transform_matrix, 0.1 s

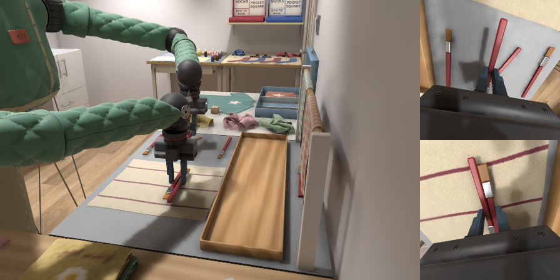R 680 -230 27, 0 0 -100, 100 -9 0, 25. L 675 36 72, 0 -1 -100, -99 10 0, 11. Base. Camera 875 -1063 494, -11 92 -38, 99 12 -1
right matrix: 0.088 0.996 0.001 0.680 0.996 -0.088 -0.003 -0.230 -0.003 0.002 -1.000 0.027; gripper: 0.025
left matrix: -0.101 -0.995 -0.004 0.675 -0.995 0.101 -0.008 0.036 0.009 0.003 -1.000 0.072; gripper: 0.011
base: 0.000 0.000 0.000

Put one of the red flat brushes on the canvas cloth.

right matrix: 0.097 0.995 0.000 0.681 0.995 -0.097 -0.002 -0.229 -0.002 0.001 -1.000 0.019; gripper: 0.022
left matrix: -0.102 -0.995 -0.004 0.675 -0.995 0.102 -0.008 0.036 0.009 0.003 -1.000 0.071; gripper: 0.009
